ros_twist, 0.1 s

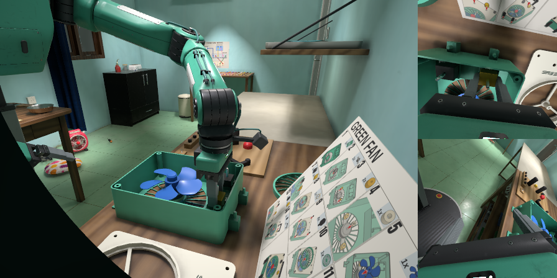R 268 -3 863, -13 81 -57, 60 52 61, 110. L 657 142 834, -1 1 -100, 17 -99 -1, 35. Base. Camera 864 -255 1153, -46 81 -37, 87 49 -1

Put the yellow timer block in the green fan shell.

right_twist: {linear: {x: 0.000, y: 0.000, z: 0.000}, angular: {x: 0.00, y: 0.00, z: 0.00}}
right_gripper: {position: 0.110}
left_twist: {linear: {x: 0.000, y: 0.000, z: 0.000}, angular: {x: 0.00, y: 0.00, z: 0.00}}
left_gripper: {position: 0.045}
cmd_vel: {linear: {x: 0.000, y: 0.000}, angular: {z: 0.00}}
